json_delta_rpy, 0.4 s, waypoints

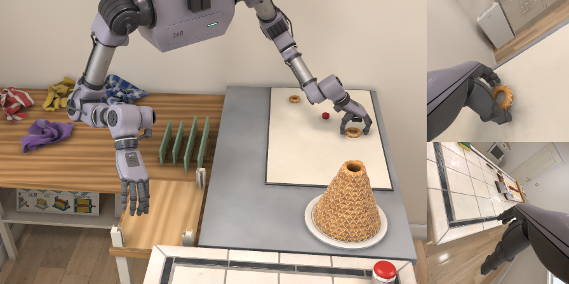R 361 -379 252, 0 -29 -96, 100 0 0, 96, tips 15 -12 123, 26 105 124, 5 106 125, -16 106 122, -40 102 103. L 233 594 23, 0 0 -100, -51 -86 0, 72, tips 15 -3 125, 24 -90 126, 5 -91 125, -11 -40 67, -27 -38 60. Base. Camera 1445 -759 1253, -70 41 -59, 53 85 -3

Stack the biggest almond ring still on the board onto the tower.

{"right": {"position": {"x": 0.0, "y": -0.1, "z": 0.1}, "thumb": {"thumb_x": 0.0, "thumb_y": 0.1, "thumb_z": 0.0}, "index": {"index_x": 0.0, "index_y": -0.1, "index_z": 0.0}, "middle": {"middle_x": 0.0, "middle_y": -0.1, "middle_z": 0.0}, "ring": {"ring_x": 0.0, "ring_y": -0.1, "ring_z": 0.0}}, "left": {"position": {"x": 0.1, "y": -0.1, "z": 0.2}, "rotation": {"roll": 0.2, "pitch": -0.2, "yaw": 0.3}, "grip": 0.62, "thumb": {"thumb_x": 0.1, "thumb_y": -6.7, "thumb_z": 0.0}, "index": {"index_x": -0.3, "index_y": 6.9, "index_z": 0.0}, "middle": {"middle_x": 0.0, "middle_y": 8.6, "middle_z": 0.0}, "ring": {"ring_x": -0.1, "ring_y": -0.3, "ring_z": -0.4}, "little": {"little_x": -0.3, "little_y": -0.1, "little_z": -0.3}}, "base": {"forward": -0.2, "left": -0.1, "turn_left": 0.0}}
